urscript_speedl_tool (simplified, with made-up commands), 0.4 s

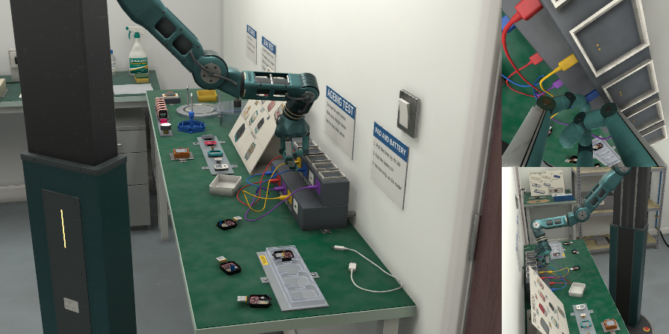R 133 657 1759, 12 99 -8, 64 -14 -76, 9, tips 0 -8 147, -18 -11 98, -7 4 148. Base. Camera 775, 0 35 94, 100 -1 0

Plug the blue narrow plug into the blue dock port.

speedl(in_tool([0.009, 0.005, -0.002, 0.00, 0.00, 0.00]), a=5)
rq_move(255)
set_thumb([0.000, 0.000, 0.000])
set_index([0.000, 0.000, 0.000])
set_middle([0.000, 0.000, 0.000])
set_base([0.000, 0.000, 0.000])
